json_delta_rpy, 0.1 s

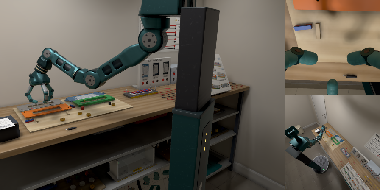R 618 159 108, -17 7 -98, -77 -64 9, 51, tips 0 -34 139, 29 17 139, -29 17 139. Base. Camera -371 897 503, 47 -84 -29, -87 -49 2

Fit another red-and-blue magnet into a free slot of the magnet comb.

{"arm": {"grip": 0.35}, "base": {"forward": 18.1, "left": 0.3, "turn_left": 2.0}}
